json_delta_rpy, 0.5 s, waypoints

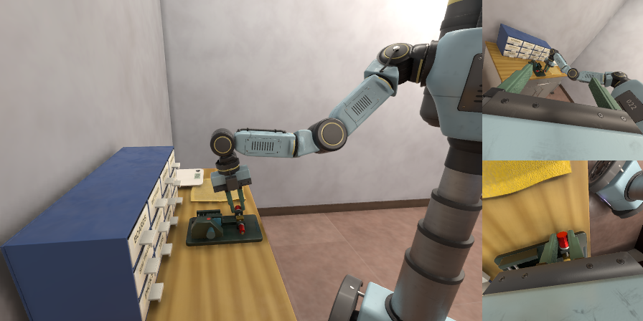R 435 -525 852, -11 18 -98, -70 69 20, 20. L 494 111 1247, -5 -100 -7, -92 1 39, 110. Camera 929 -132 1226, -75 -58 -33, -61 79 1

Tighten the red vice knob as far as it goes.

{"right": {"position": {"x": -3.8, "y": 2.6, "z": -4.0}, "rotation": {"roll": -27.8, "pitch": -25.0, "yaw": 6.0}, "grip": 0.15}, "left": {"position": {"x": 0.1, "y": 0.0, "z": 0.0}}}
